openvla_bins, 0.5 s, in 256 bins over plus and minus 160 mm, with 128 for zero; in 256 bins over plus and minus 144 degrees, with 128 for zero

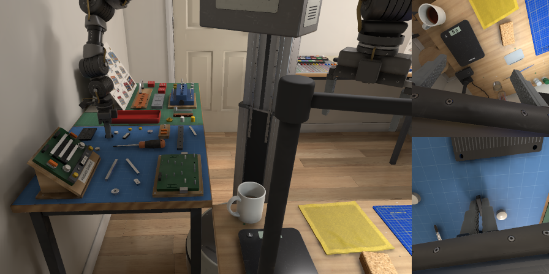R -405 -10 1237, -2 89 46, -20 -46 87, 7. L 294 -41 572, -2 88 47, 81 29 -51, 110. Camera 590, 2 -88 -47

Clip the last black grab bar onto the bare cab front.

140 102 102 128 133 131 1 128 128 128 128 128 128 255
